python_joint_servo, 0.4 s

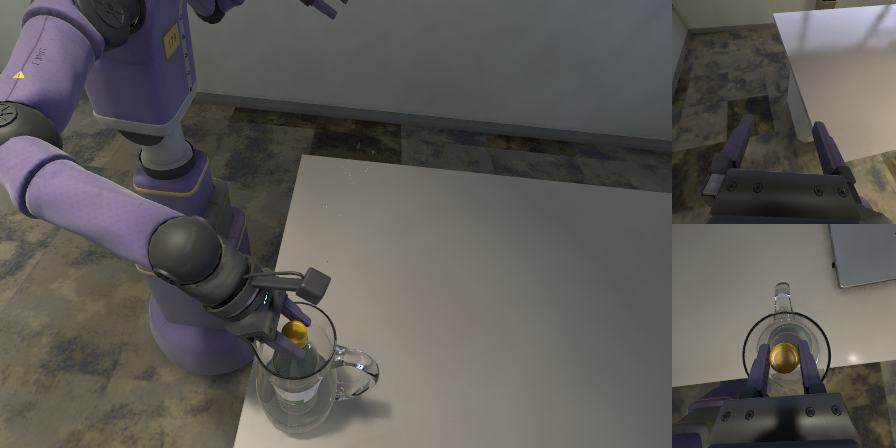R joints 28 83 -30 70 -82 47 -19, 385 -489 216, 59 -2 -81, -4 -100 0, 31. L joints -5 43 30 138 -124 70 1, 359 259 311, 86 -20 -46, -27 -96 -8, 68. Torso joints 390. Camera 427 -711 678, -2 66 -75, 99 9 6
right.servo_j([0.482, 1.453, -0.521, 1.228, -1.437, 0.824, -0.335])
right.gripper.move(0.031)
left.servo_j([-0.086, 0.756, 0.519, 2.411, -2.166, 1.219, 0.020])
left.gripper.move(0.068)
torso.move(0.390)

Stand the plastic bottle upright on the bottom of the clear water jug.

right.servo_j([0.477, 1.450, -0.524, 1.228, -1.437, 0.817, -0.335])
right.gripper.move(0.046)
left.servo_j([-0.085, 0.757, 0.519, 2.411, -2.165, 1.219, 0.021])
